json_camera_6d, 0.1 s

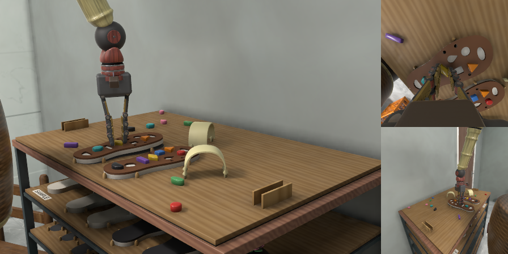R -205 27 1240, 3 97 23, 97 -9 21, 21. Base. Camera 369, -3 -97 -24
{"arm": {"position": [-0.205, 0.027, 1.240], "rotation": [-0.228, -0.221, 0.948, 0.973, -0.086, 0.214], "gripper": 0.021}, "base": [0.000, 0.000, 0.000]}

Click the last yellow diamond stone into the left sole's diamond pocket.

{"arm": {"position": [-0.204, 0.031, 1.241], "rotation": [-0.228, -0.219, 0.949, 0.973, -0.085, 0.214], "gripper": 0.031}, "base": [0.000, 0.000, 0.000]}
